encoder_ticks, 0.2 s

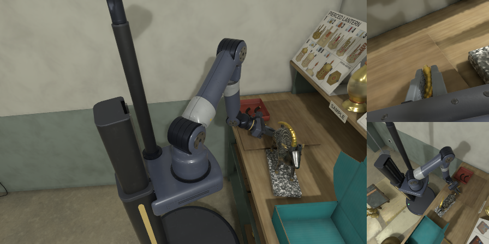R joints -29 62 107 -113 61 -12, 535 58 46, 77 -49 -41, -54 -84 0, 15. Torso joints 538. Base. Camera -132 -596 792, 24 77 -59, 93 -37 -10
1718,2749,3260,762,2741,1915,15,538,0,0,2048

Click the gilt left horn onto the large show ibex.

1704,2670,3263,845,2766,1808,0,538,0,0,2048
